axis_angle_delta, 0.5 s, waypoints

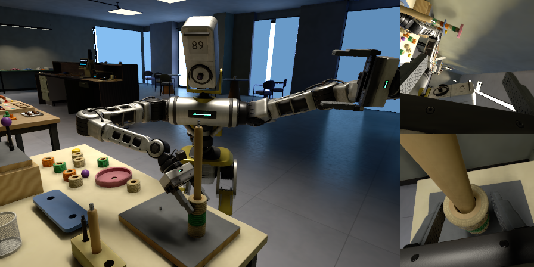R 466 25 129, 40 66 -64, 86 -52 0, 66. L 480 343 499, -1 -100 2, 14 2 99, 110. Base. Camera 1105 89 533, -96 -9 -28, -10 99 2

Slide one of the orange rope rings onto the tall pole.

right position: -0.6 -1.2 0.6; rotation: -0.79 -0.36 -0.50 0.1; gripper: 7.2
left position: 0.0 0.0 0.0
base: 0.0 0.0 0.0
